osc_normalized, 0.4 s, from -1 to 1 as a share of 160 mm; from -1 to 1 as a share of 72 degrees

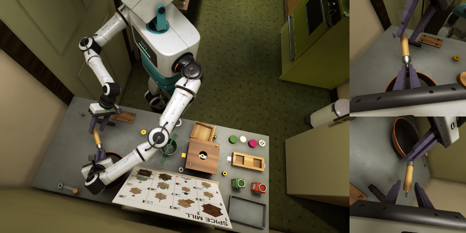R 542 119 955, 65 16 -74, 75 -2 66, 48. L 580 223 913, -16 -65 -74, -97 23 0, 11. Base. Camera 408 559 1866, -25 -28 -93, -82 57 5

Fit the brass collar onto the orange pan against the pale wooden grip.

[-0.160, -0.395, 0.021, 0.019, 0.169, -0.084, 0.31, 0.000, 0.000, 0.000, 0.000, 0.000, 0.000, 1.00, 0.000, 0.000, 0.000]
